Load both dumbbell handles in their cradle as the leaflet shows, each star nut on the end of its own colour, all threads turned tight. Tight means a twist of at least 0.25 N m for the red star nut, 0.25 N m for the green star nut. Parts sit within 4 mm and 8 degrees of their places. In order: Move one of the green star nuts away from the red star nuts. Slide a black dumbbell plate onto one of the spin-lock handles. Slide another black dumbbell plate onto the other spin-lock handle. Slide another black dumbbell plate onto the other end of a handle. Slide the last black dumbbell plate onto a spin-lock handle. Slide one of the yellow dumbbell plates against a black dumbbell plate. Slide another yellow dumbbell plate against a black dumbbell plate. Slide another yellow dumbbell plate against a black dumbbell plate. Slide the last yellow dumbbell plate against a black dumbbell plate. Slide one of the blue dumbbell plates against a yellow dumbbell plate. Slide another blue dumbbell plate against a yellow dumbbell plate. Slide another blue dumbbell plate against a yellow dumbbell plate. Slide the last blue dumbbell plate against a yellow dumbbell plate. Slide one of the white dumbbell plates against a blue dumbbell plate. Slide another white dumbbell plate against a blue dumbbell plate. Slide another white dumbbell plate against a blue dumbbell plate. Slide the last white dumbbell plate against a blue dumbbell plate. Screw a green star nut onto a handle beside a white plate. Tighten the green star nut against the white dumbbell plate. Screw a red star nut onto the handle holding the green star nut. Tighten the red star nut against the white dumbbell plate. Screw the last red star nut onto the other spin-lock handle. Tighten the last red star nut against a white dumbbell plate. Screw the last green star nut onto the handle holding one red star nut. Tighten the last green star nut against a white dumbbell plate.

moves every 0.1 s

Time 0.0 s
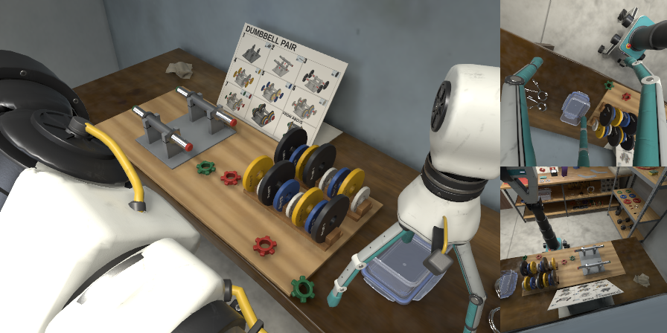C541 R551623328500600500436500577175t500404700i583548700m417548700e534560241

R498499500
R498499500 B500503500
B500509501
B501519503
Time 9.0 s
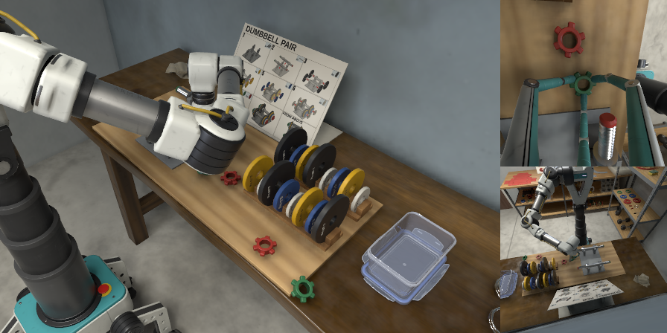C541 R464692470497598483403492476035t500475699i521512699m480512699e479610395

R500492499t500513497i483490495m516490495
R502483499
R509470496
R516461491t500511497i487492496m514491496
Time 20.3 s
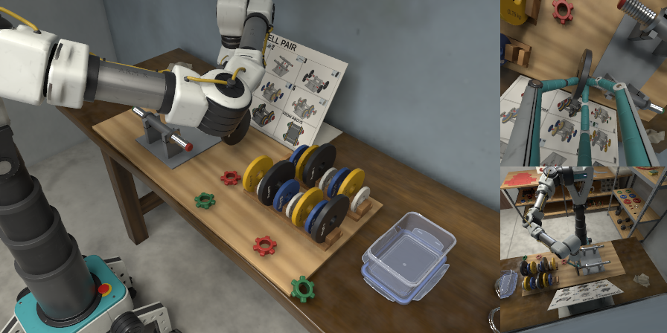C541 R484663501498600502435497576005t500483698i506502700m501504697e481599410

R477494520
R474494524
R474495524
R474494524
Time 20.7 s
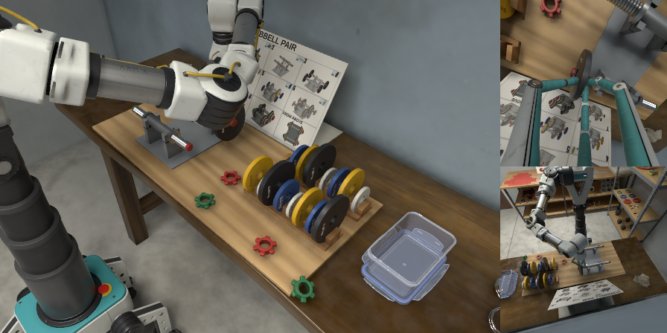C541 R477663507499600502436498577005t500483698i506502700m501504697e479600417

R476498521t500529488i463479477m531479480
R485498513500500500500t500510497i486492494m511492495
R493497505t500499500i501500500m499500500
Rt500499500i501501500m499500500
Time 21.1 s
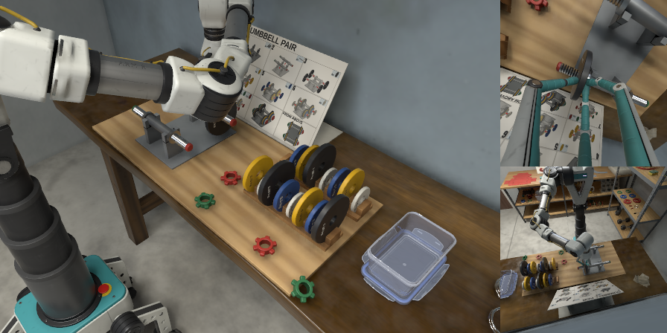C541 R472663513499600502436497576007t500481699i506503700m501504697e477600422

R499497498t500499500i502501500m498501500
Rt500499499i501501499m498501500
Rt500496500i504502499m494502500
R499500499t500495500i507505499m488504501
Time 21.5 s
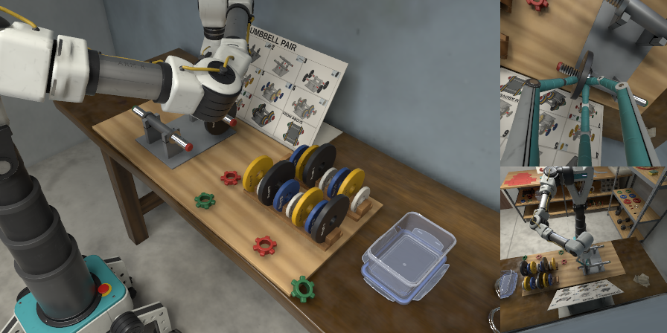C541 R472662512498600502435497576013t500478698i510505700m497506697e477600422

Rt500496501i507505499m488503502
Rt500500501m491502502
Rt500502501
Rt500503500
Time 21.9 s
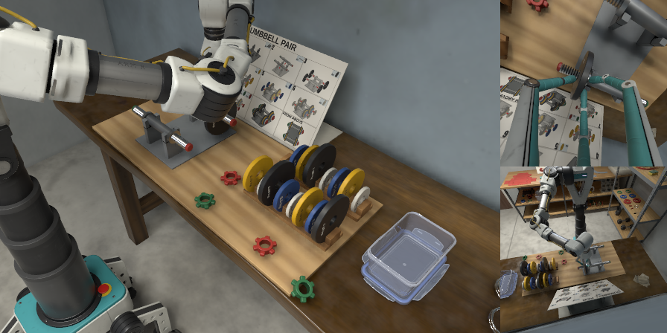C541 R472662512498600502435497576028t500476699i517509699m484509699e477600422

Rt500503500
R499493500t500504500m499500500
R499483500
R500474498t500501500i501501500m498501500
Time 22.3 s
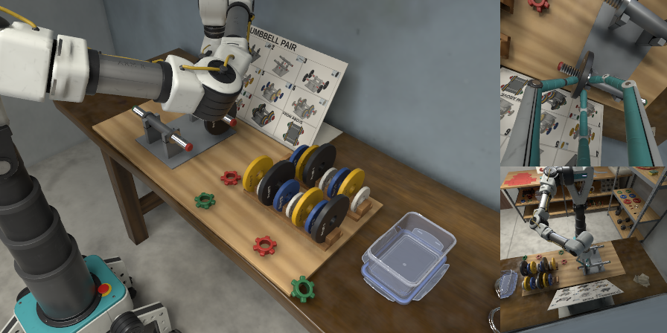C541 R472660512498600502435497576026t500481699i517510699m483510700e477600422

R501472494t500499500m499501500
R508478482500499500500
R517486467
R526493449499498500500
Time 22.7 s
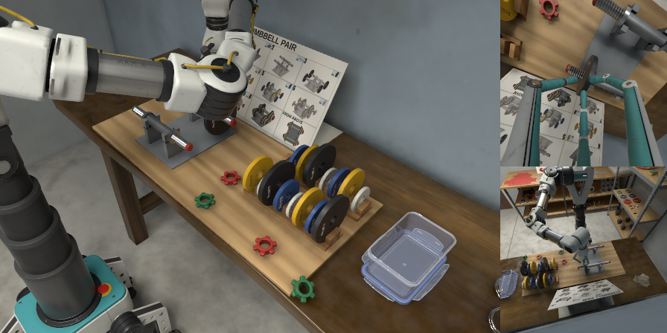C541 R476654506499600502435497576028t500480699i518510699m482510700e480597418

R534497435499498500500
R539498425499497499500
R541499420
R542498418499497499500
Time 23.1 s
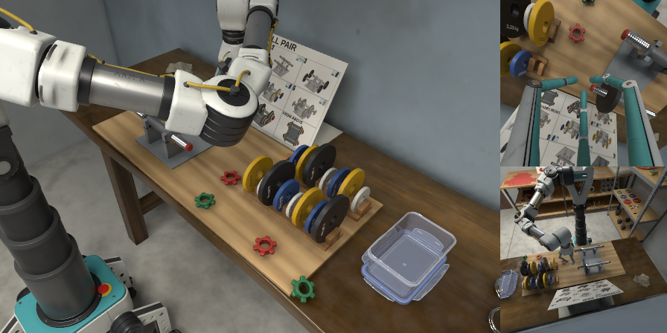C541 R488654483499600502433498574028t500480699i518510699m482510700e485596397

R542498418498497500500
R542498419498497500500
R542499419499497500500
R540498422499497499500
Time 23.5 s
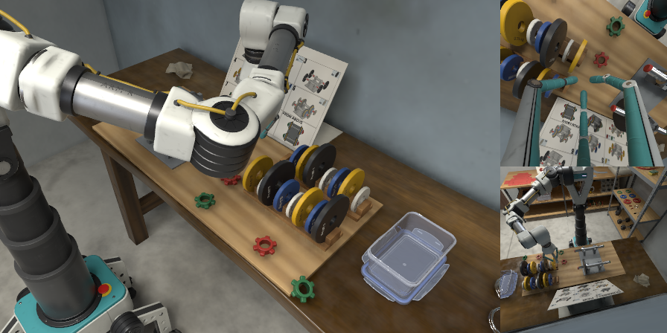C541 R503654458499600501430499572028t500480699i518510699m482510700e486591373

R536498429
R529500443499498499500
R520505461
R511508476499499500500
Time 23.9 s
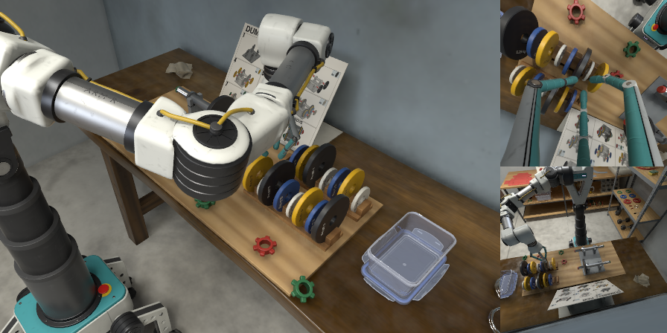C541 R512655440500600501429500570028t500480699i518510699m482510700e483586357

hold
hold
hold
hold
R499508500
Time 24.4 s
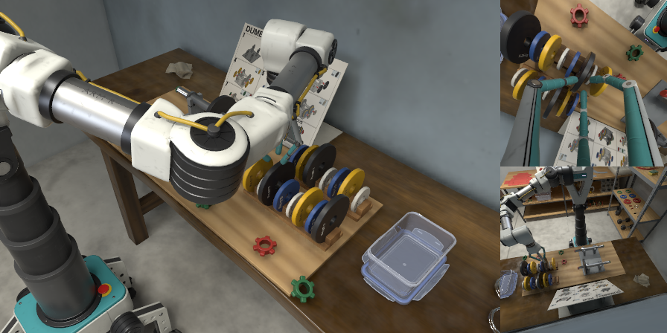C541 R513656438500600500429500570028t500480699i518510699m482510700e482586355

R499517500t500502500i498499500m502498500
R498524500t500505500i496498500m504497500
R498525501i496498500m504497500
R498518500t500501500i496498500m505498500
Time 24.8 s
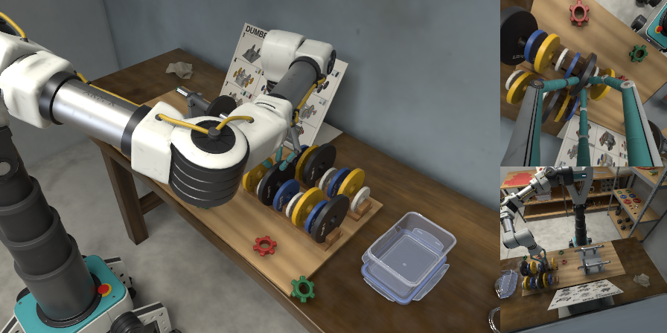C541 R513662438500600500429500570020t500483700i514509699m486508700e482587355

Rt500499500i496498500m505498500
R499503500i496497500m504497500
Ri496497500m504497500
Ri496497500m500499500
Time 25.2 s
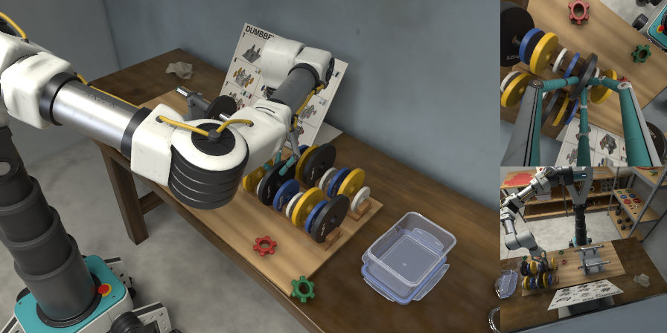C541 R513665438500600500429500570015t500481700i510506699m491506700e482588355

Ri496497500
R499499500i496497500
Ri495496500
Ri495496500
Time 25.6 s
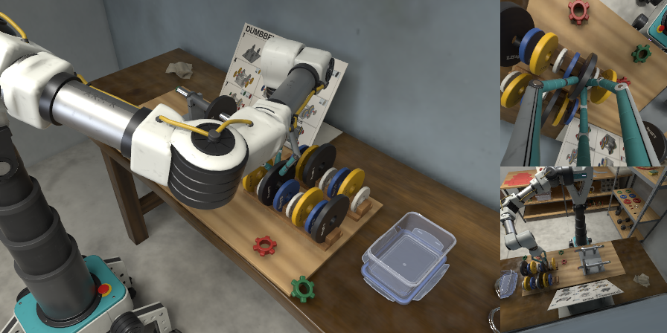C541 R513665438500600500429500570013t500481700i506505701m490506700e482588355

Rt500509497i490493495m510494496
Rt500524490i472482483m529483485
Rt500538483i459474470m542475473
Rt500540481i457471468m542473471
R498495500t500538482i458472468m541473471
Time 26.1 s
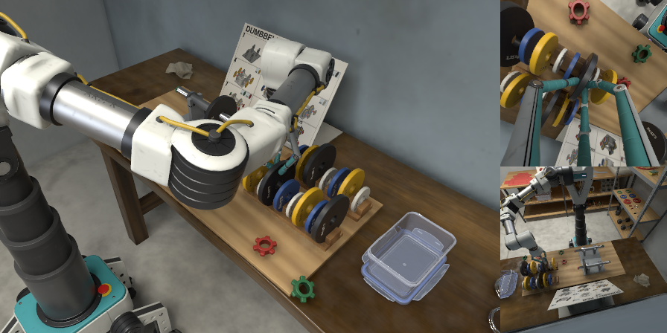C541 R513665438500600500429500570004t500484698i501505698m497505697e482589355

R498492500
R498481500
R498468501
R497449502500500499500
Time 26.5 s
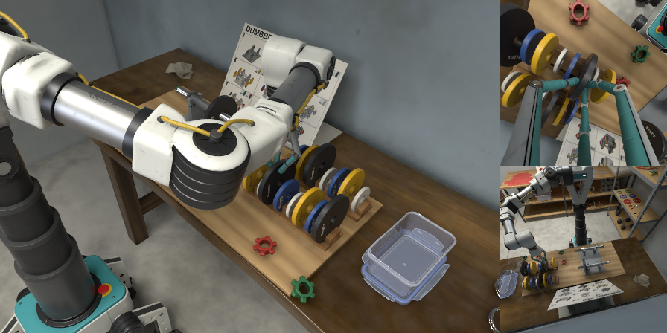C541 R513663438500600500429500570004t500484698i501505698m497505697e482588355

R494436503
R485427505
R475428509
R461438515
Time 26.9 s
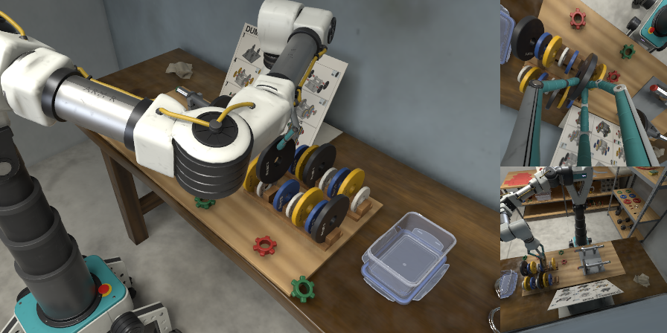C541 R510644440500600500429500570004t500484698i501504698m497504697e483583355

R449452519
R440468524
R435481525e505505518
R432490526e506501521
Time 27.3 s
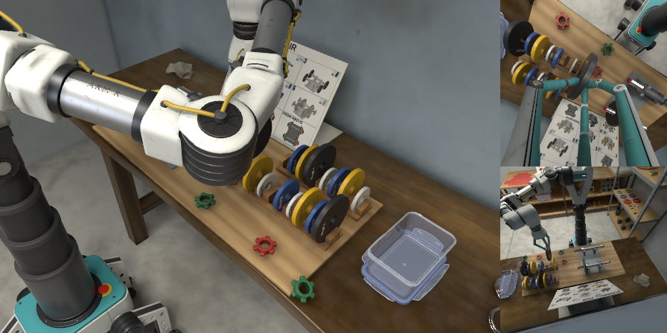C541 R494633446501600500429500570004t500484698i501504698m497504697e485582361

R432496526e507500524
R433503526e506505527
R436512525e504513528
R443527521e500521525
